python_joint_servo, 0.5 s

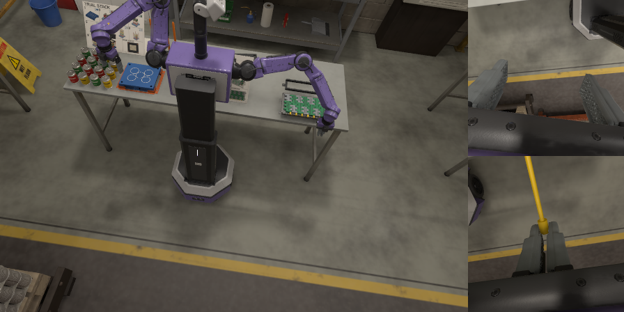R joints 146 67 -89 76 61 -55 70, -15 -751 49, 0 0 -100, -1 -100 0, 10. L joints 148 -8 -123 136 48 -83 53, -7 472 356, 0 0 -100, -29 -96 0, 94. Torso joints 830. Base. Camera -1134 -247 1525, 51 0 -86, 13 -99 7
right.servo_j([2.553, 1.164, -1.553, 1.329, 1.073, -0.966, 1.219])
right.gripper.move(0.010)
left.servo_j([2.588, -0.143, -2.145, 2.371, 0.830, -1.457, 0.928])
left.gripper.move(0.094)
torso.move(0.830)
base.move(0.000, 0.000, 0.000)

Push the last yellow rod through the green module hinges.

right.servo_j([2.468, 1.073, -1.358, 1.368, 0.957, -0.905, 1.373])
right.gripper.move(0.000)
